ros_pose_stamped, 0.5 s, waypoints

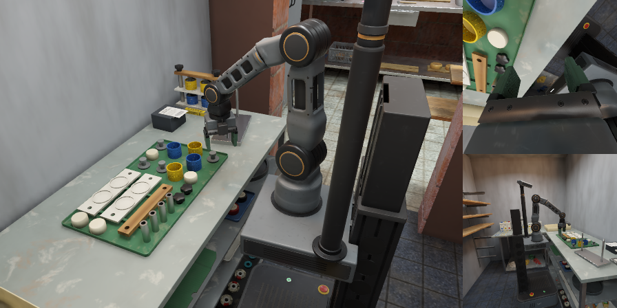R 345 -92 964, 0 0 -100, -83 -56 0, 80. Base. Camera -45 834 1575, 30 -78 -55, -94 -34 -2
pose: {position: {x: 0.3446, y: -0.0918, z: 0.9641}, orientation: {x: 0.884, y: -0.467, z: -0.002, w: 0.001}}
gripper: {position: 0.0800}
base: {forward: 0.0000, left: 0.0000, turn_left: 0.000}

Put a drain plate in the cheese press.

pose: {position: {x: 0.4996, y: 0.0234, z: 0.9231}, orientation: {x: 0.776, y: -0.631, z: 0.001, w: -0.004}}
base: {forward: 0.0001, left: 0.0000, turn_left: 0.000}
